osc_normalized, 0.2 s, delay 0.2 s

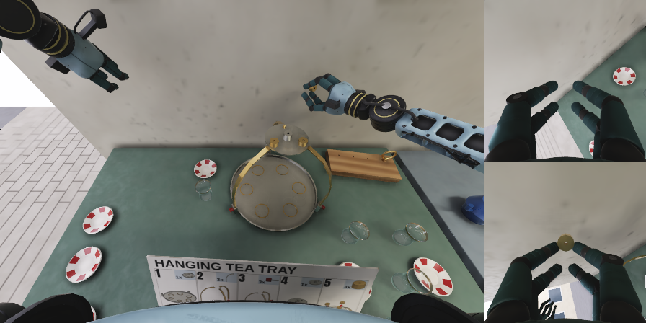R 649 -213 328, 80 57 -19, -20 -5 -98, 17, tips 18 -16 131, 19 18 131, -19 13 130, -19 -12 130. L 579 326 409, 64 0 -77, -54 -71 -45, 21, tips 19 18 131, 19 -18 131, -19 -18 131, -19 18 131. Base. Head 0 52. Camera 129 -1 635, 61 0 -79, 0 -100 0

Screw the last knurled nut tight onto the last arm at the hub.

[0.025, 0.025, 0.077, 0.182, 0.150, -0.294, 0.96, 0.000, 0.000, 0.000, 0.000, 0.008, 0.001, 0.000, 0.009, -0.002, 0.000, -0.009, -0.001, 0.000, 0.000, 0.000, 0.000, 0.000, 0.000, 0.63, 0.000, 0.000, 0.000, 0.000, 0.000, 0.000, 0.000, 0.000, 0.000, 0.000, 0.000, 0.000, 0.000, 0.000, 0.000, 0.000, 0.000]
